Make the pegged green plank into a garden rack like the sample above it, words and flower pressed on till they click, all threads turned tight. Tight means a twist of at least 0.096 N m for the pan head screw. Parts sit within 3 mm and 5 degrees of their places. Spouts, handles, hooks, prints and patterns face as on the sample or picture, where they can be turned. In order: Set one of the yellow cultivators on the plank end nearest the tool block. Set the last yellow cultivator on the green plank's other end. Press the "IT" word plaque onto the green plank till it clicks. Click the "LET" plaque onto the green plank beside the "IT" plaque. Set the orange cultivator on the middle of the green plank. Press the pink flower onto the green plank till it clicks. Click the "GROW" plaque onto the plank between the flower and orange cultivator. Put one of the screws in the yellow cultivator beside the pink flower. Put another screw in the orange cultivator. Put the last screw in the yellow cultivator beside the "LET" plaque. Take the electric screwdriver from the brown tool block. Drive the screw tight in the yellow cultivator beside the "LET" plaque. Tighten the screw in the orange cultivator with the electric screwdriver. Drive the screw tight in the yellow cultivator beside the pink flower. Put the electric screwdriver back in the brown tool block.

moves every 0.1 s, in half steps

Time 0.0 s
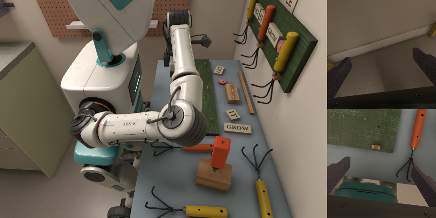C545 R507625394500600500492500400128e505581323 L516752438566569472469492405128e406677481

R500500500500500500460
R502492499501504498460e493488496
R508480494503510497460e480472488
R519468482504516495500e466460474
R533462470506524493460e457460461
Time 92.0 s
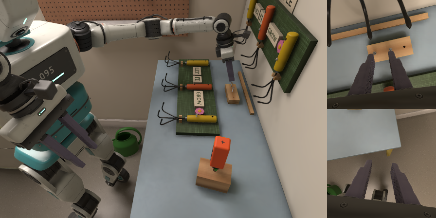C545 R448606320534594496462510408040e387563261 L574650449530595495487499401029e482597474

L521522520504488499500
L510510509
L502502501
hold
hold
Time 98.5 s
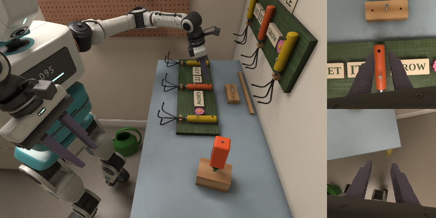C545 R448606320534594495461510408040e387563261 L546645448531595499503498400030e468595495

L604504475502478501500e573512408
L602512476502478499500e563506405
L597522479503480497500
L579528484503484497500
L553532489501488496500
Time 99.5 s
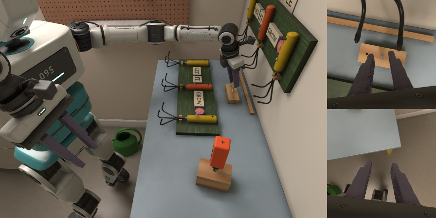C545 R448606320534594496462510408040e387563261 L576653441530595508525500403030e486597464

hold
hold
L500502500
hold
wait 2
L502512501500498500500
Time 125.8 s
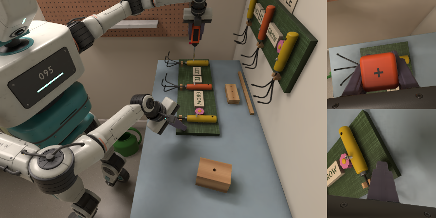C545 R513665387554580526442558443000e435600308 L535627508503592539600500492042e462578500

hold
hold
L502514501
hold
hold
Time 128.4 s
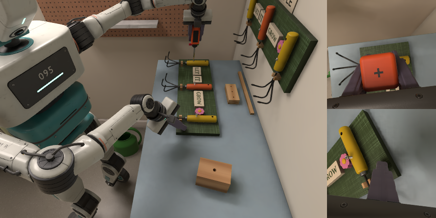C545 R513665387554580526442558443000e435600308 L535629508503592540600500494042e462579501

hold
L502512501496498499500
L502510501496492499500
L502496501
L503476497
L502448484498506499500
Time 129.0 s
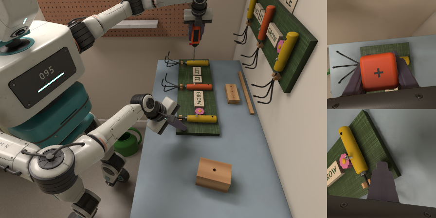C545 R513665387553580526441557443000e435600308 L535627508502592538600499497042e462578500

L499436466498514501500
L499450444498522501500
L498470425498530501500
L498482415498534501500
L497488412498534501500
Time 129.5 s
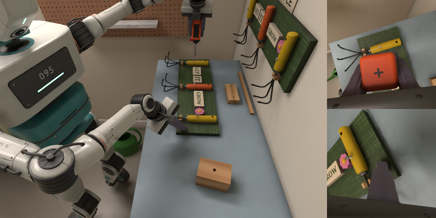C545 R513665387553580526441557443000e435600308 L535615492510593535597500474042e463575499

L497494412498534501500e506488491
L498500415498534501500e506488491
L498502415498534501500e509492490
L498508415500534500500e512492487
L498512417501534498500
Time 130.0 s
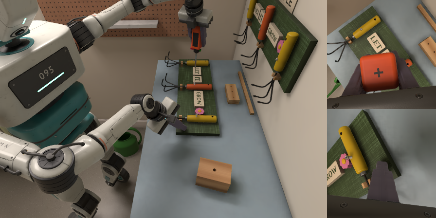C545 R513665387553580526441557443000e435600308 L534615468521593530583500444042e466573495

L498514425501530498500
L499514444500524500500
L500512463500516500500
L501506482500508500500
hold
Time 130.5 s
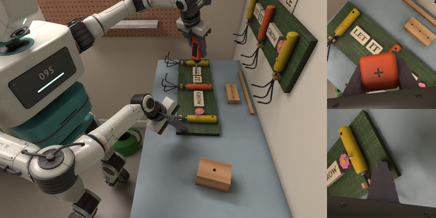C545 R513665387553580526441557443000e435600308 L534619454527593526570500429042e469572493

hold
hold
L499506502500498500500
L499512502
L500514500502498499500
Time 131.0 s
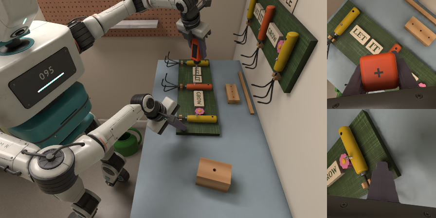C545 R513665387553580526441557443000e435600308 L534621454527593526571500429042e469573493

L498514499
L500514500
L500516500
L500516500
L500514500
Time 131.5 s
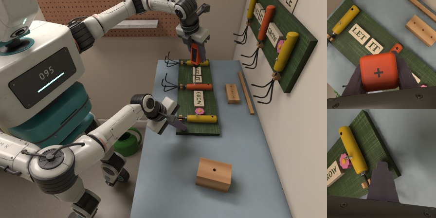C545 R513665387553580526441557443000e435600308 L533625454527592527571500430042e468574494

L500508500
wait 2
L502504501
L502508501
L502512501
hold
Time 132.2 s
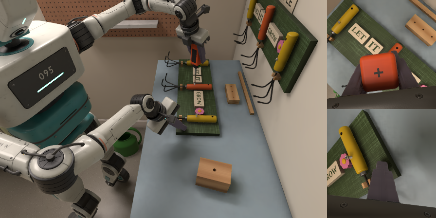C545 R513665387553580526442558443000e435600308 L533626454527592527571500430042e468575494

L502514501
hold
hold
L502514501
L502514501
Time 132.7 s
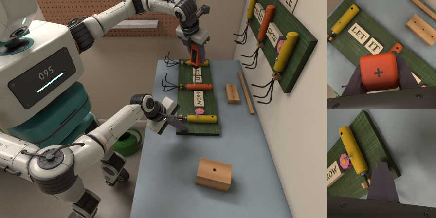C545 R513665387554580526442558443000e435600308 L533626454527592527571500430042e469575494

L502514501
hold
L501514502
hold
L502514501
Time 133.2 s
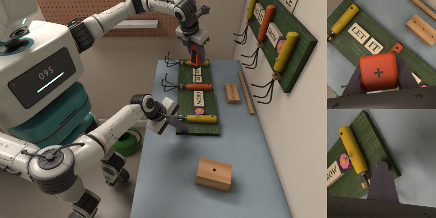C545 R513665387554580526442558443000e435600308 L533627454527592527571500430042e468575494

L502514501
hold
hold
hold
L502514501
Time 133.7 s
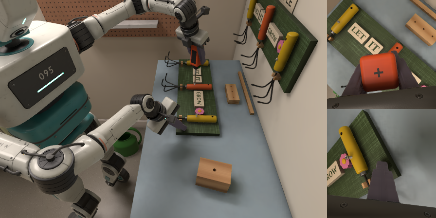C545 R513665387553580526442558443000e435600308 L533627454527592527571500429042e468575494

hold
hold
hold
hold
L501512502
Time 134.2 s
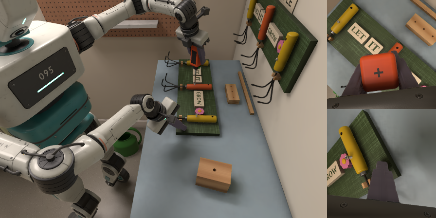C545 R513665387553580526442558443000e435600308 L533627454527592527571500429042e468575494

L501514502
hold
hold
hold
L502514501
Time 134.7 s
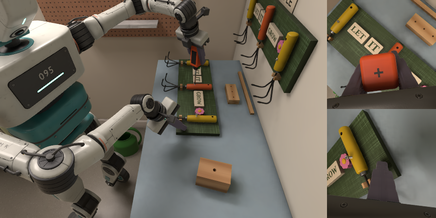C545 R513665387553580526442558443000e435600308 L533628454527592527571500430042e468575494

hold
hold
hold
hold
L502514501
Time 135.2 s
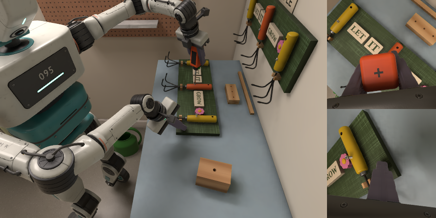C545 R513665387553580526442558443000e435600308 L533628454527592527571500430042e468575494

hold
hold
hold
L501514502
hold
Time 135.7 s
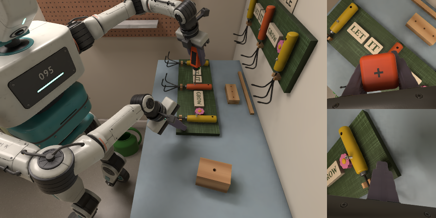C545 R513665387554580526442558443000e435600308 L533629454527592527571500429042e468576494

hold
L502512501
hold
L502514501
hold
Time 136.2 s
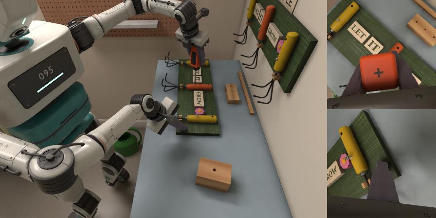C545 R513665387554580526442558443000e435600308 L533629454527592527572499431042e468576494

hold
L502516499
hold
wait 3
L502516501499498502500
L502512501499492502500
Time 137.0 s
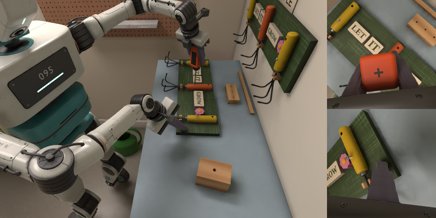C545 R513665387554580526442558443000e435600308 L533629454526592528573500432042e469575493

L502498501
L502478499
L500450485498506499500
L499436466499514502500
L497450441499522502500
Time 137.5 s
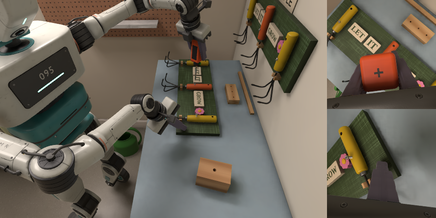C545 R513665387553580526441558443000e435600308 L533619449527593526569500428042e470573491

L497470420499530502500
L497482412499534502500e520474466
L495488412498534501500
L495494412498534501500
L498500410498536501500
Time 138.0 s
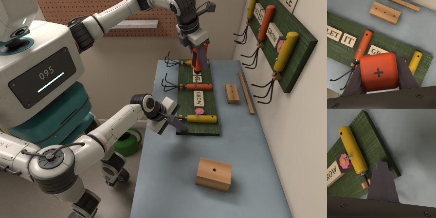C545 R513665387553580526441557443000e435600308 L532615425532593515543500410042e476567481

L498504410500536500500
L495506412501534498500
L495512418501532498500e517492461
L496514424499530498500e513492466
L497514443499524498500
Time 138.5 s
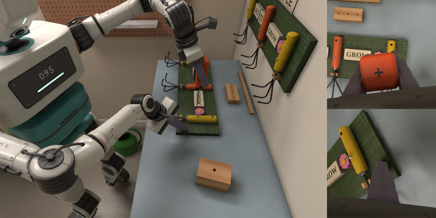C545 R513665387553580526441558443000e435600308 L531618402537593505513500401042e482565470

L498512462501516498500
L499506481
L502500494500502500500
hold
hold
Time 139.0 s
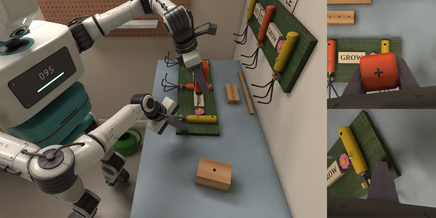C545 R513665387553580526441557443000e435600308 L531619398538593503508501400042e483565467

L500510500498498499500
L498522499
L499522502498498499500
L500518500
L500516500
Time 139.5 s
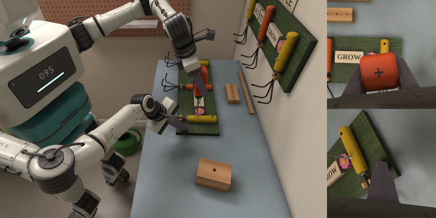C545 R513665387553580526441557443000e435600308 L531624398538592503509499400042e483568468

L500514500
L500508500
L502502501
hold
hold
L502504501
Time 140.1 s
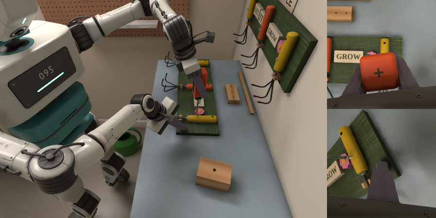C545 R513665387553580526441558443000e435600308 L530626398538592503509499400042e484568468

L502508501
L502512499
L502514499
hold
L502516501500500500500
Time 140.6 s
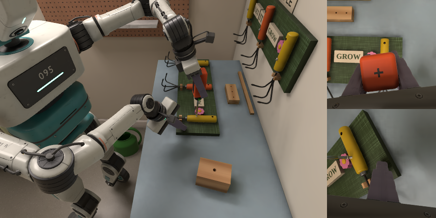C545 R513665387554580526442558443000e435600308 L530626398538592503509499400042e484569468

hold
hold
hold
hold
L502514501
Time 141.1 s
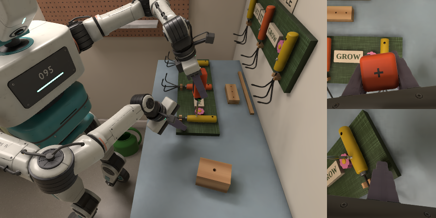C545 R513665387554580526442558443000e435600308 L530626398538592503509499400042e484569468

hold
L502514501
L502514501
L502514501
L502514501
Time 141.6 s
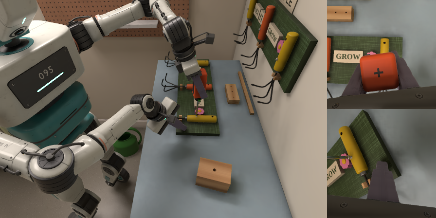C545 R513665387554580526442558443000e435600308 L530627398538592503509499400042e484569468

L502514501
L502514501
L502514501
L502514501
L502514501
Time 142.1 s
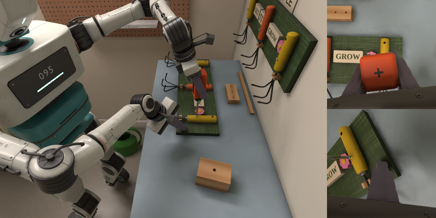C545 R513665387554580526442558443000e435600308 L530627398538592503509499400042e484569468

L502514501
L502514501
L502514501
L502514501
L502514501
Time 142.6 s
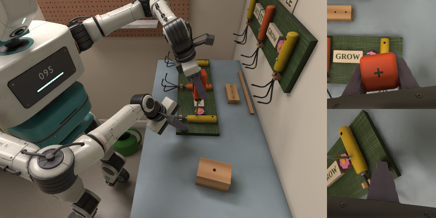C545 R513665387554580526442558443000e435600308 L530628398538592503509500400042e484569468

L502514501
L502514501
L502516501
hold
hold
